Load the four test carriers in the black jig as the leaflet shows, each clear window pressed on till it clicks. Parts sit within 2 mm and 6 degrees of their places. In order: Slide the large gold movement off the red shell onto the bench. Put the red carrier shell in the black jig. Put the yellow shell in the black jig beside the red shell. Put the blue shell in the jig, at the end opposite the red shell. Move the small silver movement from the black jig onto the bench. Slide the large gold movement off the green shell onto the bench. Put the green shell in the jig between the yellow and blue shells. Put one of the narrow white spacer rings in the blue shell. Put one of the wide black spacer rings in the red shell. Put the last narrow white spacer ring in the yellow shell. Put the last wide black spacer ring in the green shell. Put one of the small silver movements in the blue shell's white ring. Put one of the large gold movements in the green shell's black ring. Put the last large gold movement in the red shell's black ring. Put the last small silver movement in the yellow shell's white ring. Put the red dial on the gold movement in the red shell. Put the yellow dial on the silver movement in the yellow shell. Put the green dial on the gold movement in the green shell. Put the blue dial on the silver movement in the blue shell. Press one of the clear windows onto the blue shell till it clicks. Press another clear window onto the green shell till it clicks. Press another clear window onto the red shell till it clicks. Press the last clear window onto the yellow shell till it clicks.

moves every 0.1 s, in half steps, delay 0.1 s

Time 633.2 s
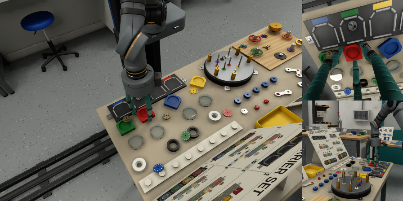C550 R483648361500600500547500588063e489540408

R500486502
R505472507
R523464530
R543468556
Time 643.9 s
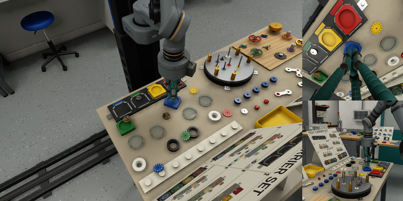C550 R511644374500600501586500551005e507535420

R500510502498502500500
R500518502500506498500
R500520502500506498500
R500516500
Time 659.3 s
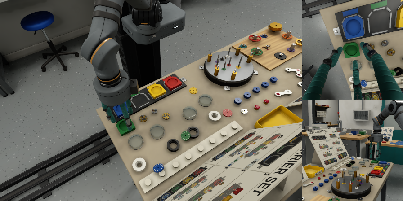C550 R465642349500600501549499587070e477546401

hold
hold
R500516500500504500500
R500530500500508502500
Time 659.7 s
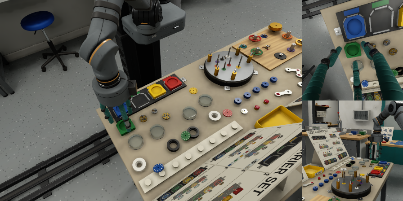C550 R465642348500600500549500587072e477546401

R500528500500506502500
R502518500
R500508500
R500502500500500500487
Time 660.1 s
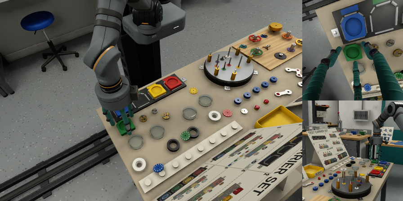C550 R465647348499600500553500585072e477548400

R500500500500498500500
R500500500500494500500
R500500500500494500500
hold
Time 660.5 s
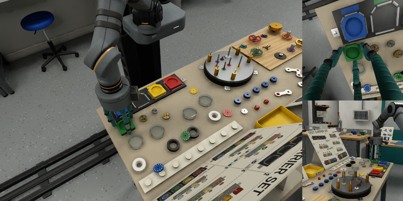C550 R465648348499600500551500586063e477548400

R500500500500500500496
hold
R500496500
R500478500
R501456504
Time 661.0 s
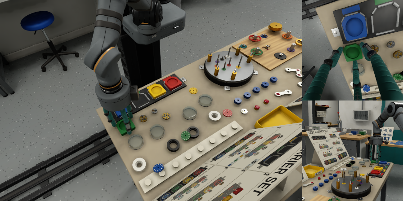C550 R465648348499600500550500587063e477548400

R512452526
R522460552
R531478572
R535496581502498500500
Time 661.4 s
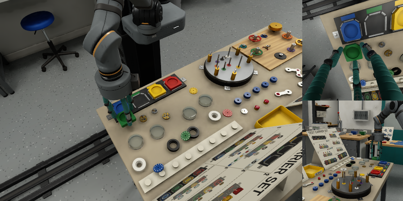C550 R467639354499600499550501587063e480541407

R537506583
R535508581
R528514565502498498500
R519518546
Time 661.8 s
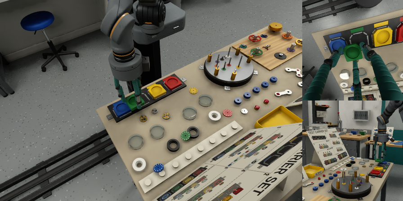C550 R475639371499600499549501587063e486533420

R511514522
R503504507502500500500
hold
hold
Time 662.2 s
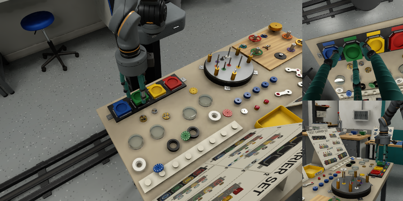C550 R478641377499600500548500588063e488532423

R500512500500504500500
R500522500500506500500
R500522500
R500516502
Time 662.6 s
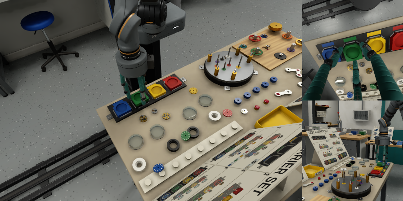C550 R478644377499600500550500586063e488533422

R500508502
hold
hold
R500502500500500500510
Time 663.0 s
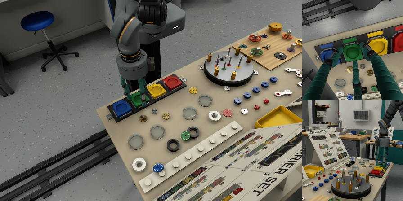C550 R477646378499600500551500586063e487533421

R500502500500500500508
hold
hold
R500494498
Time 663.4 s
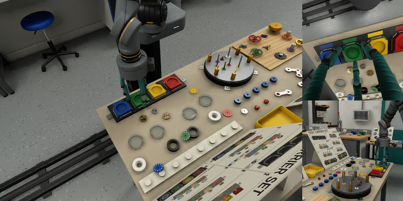C550 R477646378499600500551500586071e487533420

R503482496
R515474480500500500496
R534470455
R550476433500500500495
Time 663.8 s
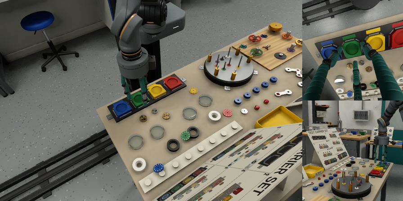C550 R480642375499600500551500586067e488533421

R557488422500498500500
R560498419500498500494
R560500419
R560500421498498498494
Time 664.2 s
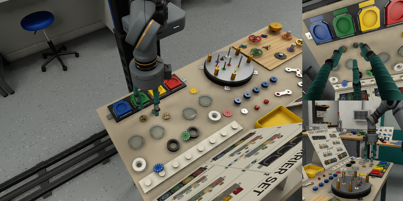C550 R492639358499600501550499587057e494538411

R560500421
R560500419498498500497
R560498417498498500500
R553504426
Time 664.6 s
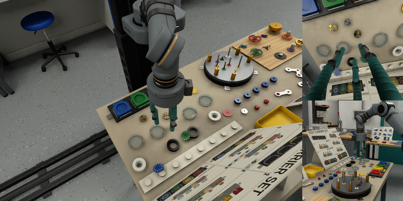C550 R505639341499600502549499587051e500549398

R538512441498498498500
R522512463
R511506484
hold
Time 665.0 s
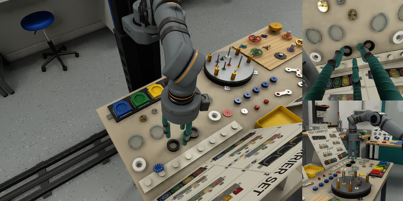C550 R513641331500600502548498588051e504564388

hold
hold
B500496500
B500485500
